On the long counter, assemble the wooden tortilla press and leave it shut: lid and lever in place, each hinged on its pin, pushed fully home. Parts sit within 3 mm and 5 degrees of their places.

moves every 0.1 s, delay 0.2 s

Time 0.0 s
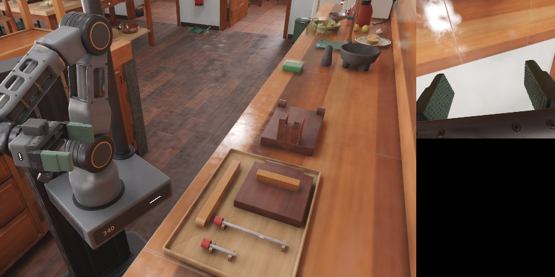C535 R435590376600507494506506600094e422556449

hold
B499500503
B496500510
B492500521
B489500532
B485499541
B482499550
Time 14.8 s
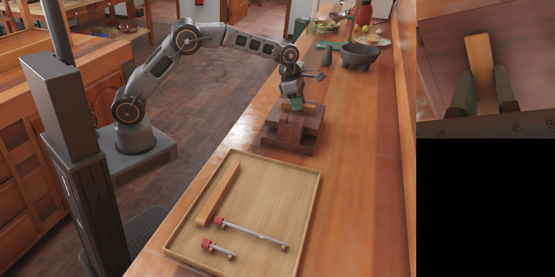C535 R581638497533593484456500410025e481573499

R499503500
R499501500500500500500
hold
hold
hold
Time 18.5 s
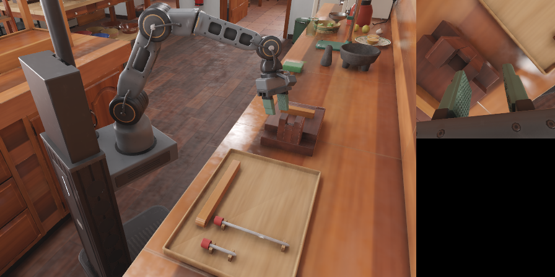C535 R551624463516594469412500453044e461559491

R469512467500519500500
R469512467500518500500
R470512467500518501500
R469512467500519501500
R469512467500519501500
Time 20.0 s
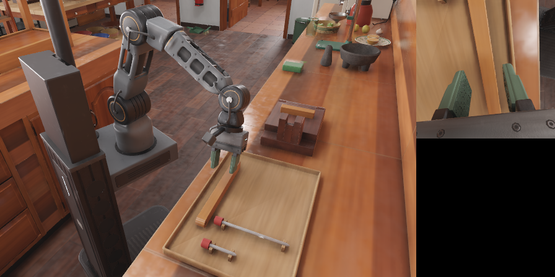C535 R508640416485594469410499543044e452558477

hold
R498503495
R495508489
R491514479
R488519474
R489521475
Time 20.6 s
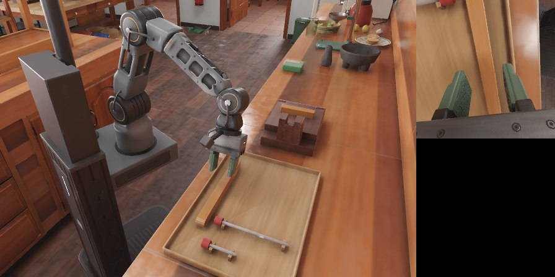C535 R506642413484594470410499544044e453558476

R492521481
R495519489
R497518495
R499514499
R500509499
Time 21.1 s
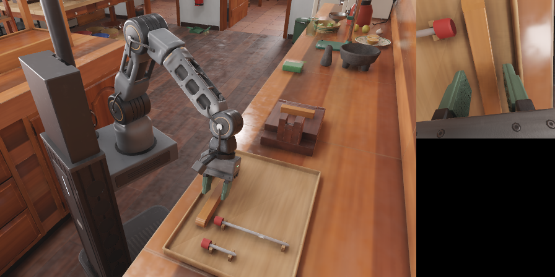C535 R501653402484594470410499544044e456562469

hold
hold
R500500500500500500460
R500500500500500500460
R500500500500500500460
hold
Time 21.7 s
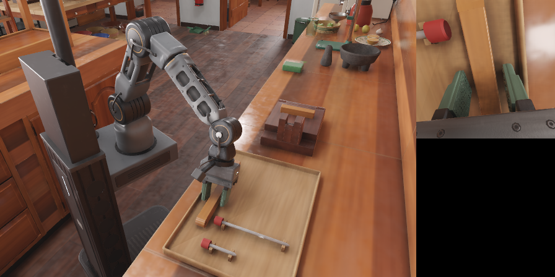C535 R501657402484594470410499544044e458563467

R500500500500500500466
hold
hold
hold
R500495500
R501490501
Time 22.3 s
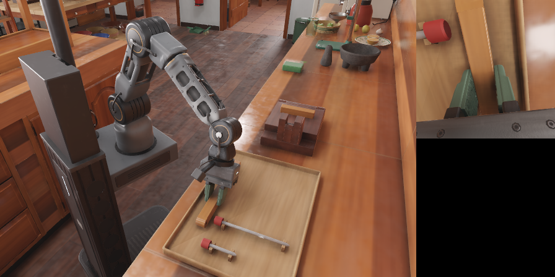C535 R501657402484594470410499544025e458563467

R503481504
R507474509
R514471518499500499500
R521472526499500498500
R526473532499499498500
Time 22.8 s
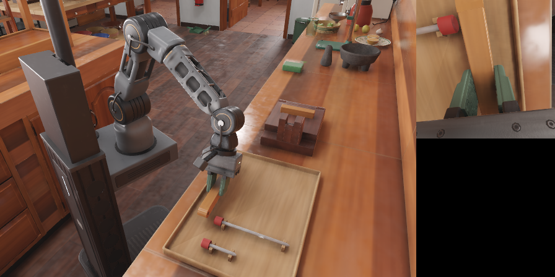C535 R503648404484594469410499544025e456561470

R529473534499500498500
R530473535499500498500
R529473535499500497500
R529473535
R530475535500500498500
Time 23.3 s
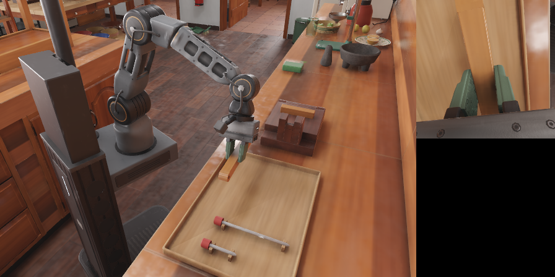C535 R518633422488593467410504543024e454558479

R532481536499500498500
R533487537499500497500
R534493538
R535498539500500498500
R536500539499500498500
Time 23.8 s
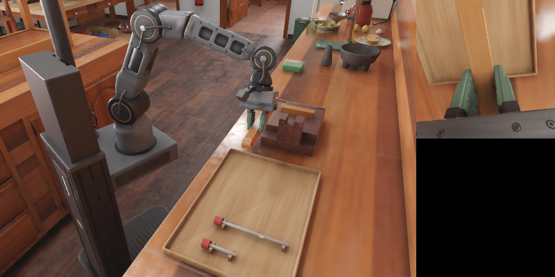C535 R533623440492593465410508543024e458559485

R536500539499500498500
R536500539499500498500
R537500539500499498500
R537499540500499498500
R536500539499500498500
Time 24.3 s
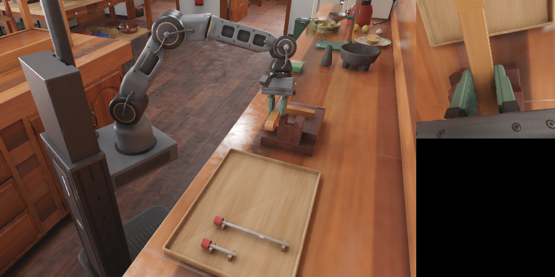C535 R553623463495593463411512543024e470564490

R535501537499500498500
R532502534499500498500
R524504526500500498500
R516506518
R508506509
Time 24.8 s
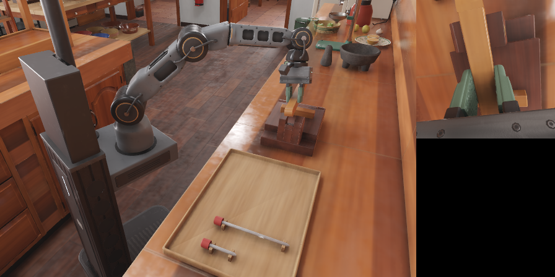C535 R571624483497592462411515543024e486578497

R503505504
hold
hold
hold
R499502499500500499500
R499504499
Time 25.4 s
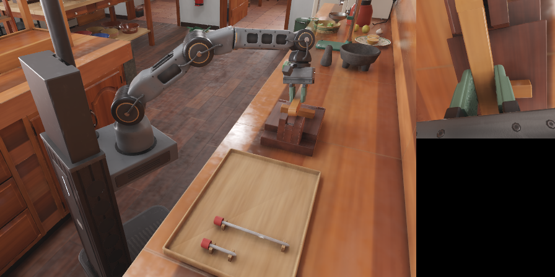C535 R574626486498592462411516543024e490583500

R499504500
R499503501
R499502501
R499502500
R500504500501500503500
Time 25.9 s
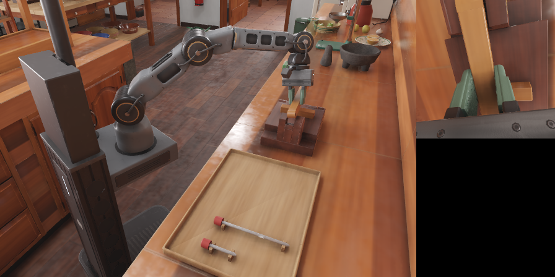C535 R574628486499592462411517543024e489581500

R500507500503500506500
R501510499504500508500
R501512499505500509500
R501513500504500508500
R501512500502500505500
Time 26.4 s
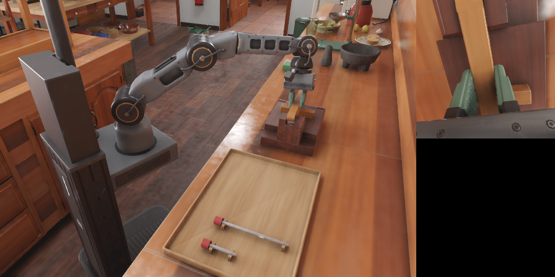C535 R574631486492593465410509543024e493586499

R500509500
R500505500
hold
R500502500
hold
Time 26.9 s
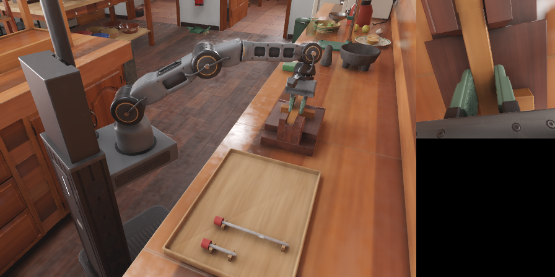C535 R574636486485594469410500544025e497592498

hold
R500500500500500500500
hold
hold
hold
R500500500500500500515
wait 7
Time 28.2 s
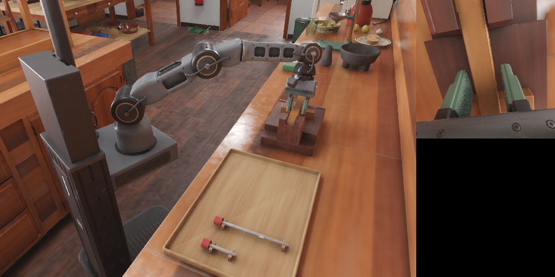C535 R574636486485594469410500544039e497592498

R500495500
R499488499
R496480495500498500503
R492475489500495500500
R483478479500491500500
R475485470500486500500
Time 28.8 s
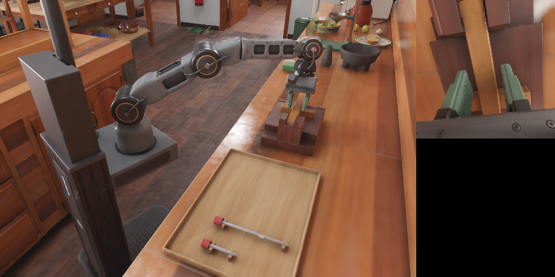C535 R574631485485594469409500542039e496591498

R469491464500483500500
R468494461500482500500
R467497460500482500500
R466499460500482500500
R466499460500481501500
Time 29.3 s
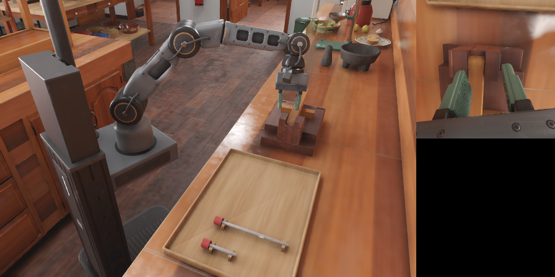C535 R561624469494594466402500518042e479571492

R467500460500481501500
R467502460500482500500
R466505460500482500500
R466509461500481501500
R467512461500481501500
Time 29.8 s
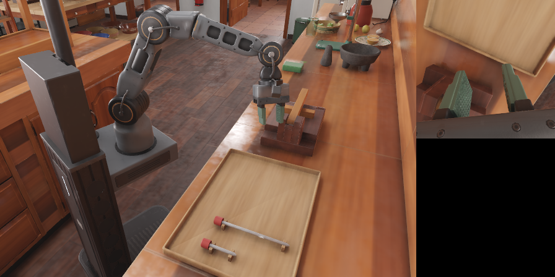C535 R543624447505594467401500484042e460559486

R467513461500482500500
R467513461500482500500
R467514461500482500500
R467514461500481500500
R467514461500481501500
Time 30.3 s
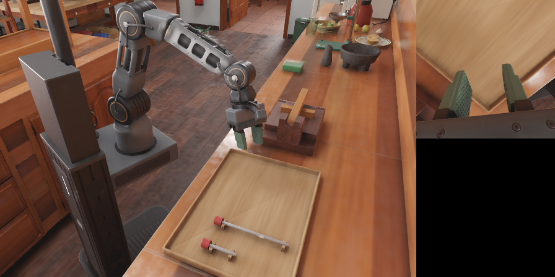C535 R527629428515594471411500455042e448556483

R467514461500481501500
R467514461499482501500
R466514461499482500500
R468513463500482500500
R470512465500483501500
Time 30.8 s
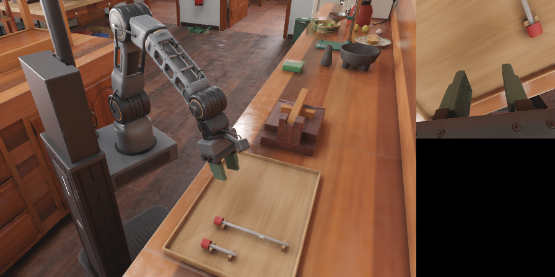C535 R508638405525595479434501425042e445556475

R477510473499487501500
R485507483500491500500
R493503492500495500500
hold
hold
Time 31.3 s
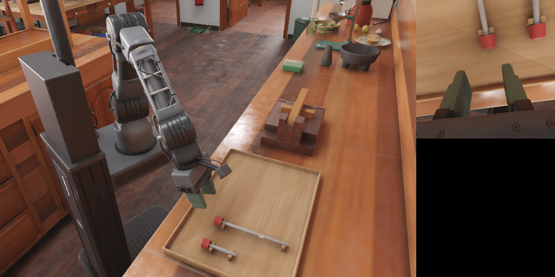C535 R494643389530595487456502410042e444560465

hold
hold
R504503498
R507507496
R511512493499500501500
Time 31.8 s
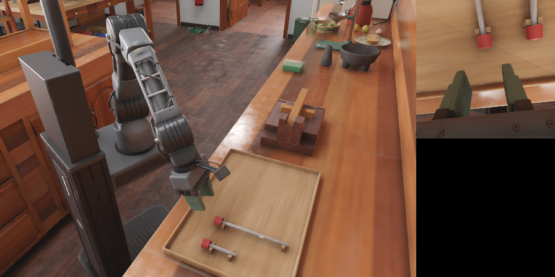C535 R494644388530595488457502410042e444560464

R513516492
R512518492
R509519495
R505517497
R503514499
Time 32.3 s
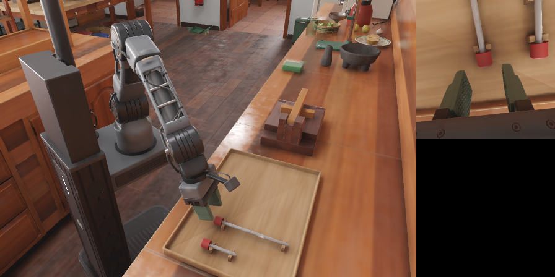C535 R499651385528595487457500410042e448564459

R502510499
R501507500
hold
hold
R500500500500501500460
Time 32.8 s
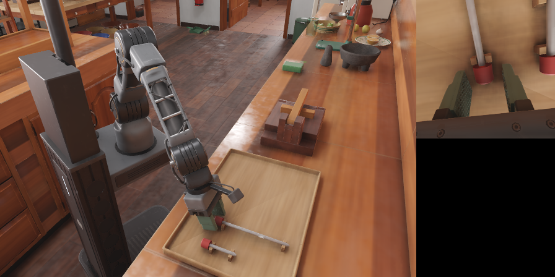C535 R501657384529595487457500410042e451566455

R500500500500501500460
R500500500500500500460
hold
R500500500500500500463
hold
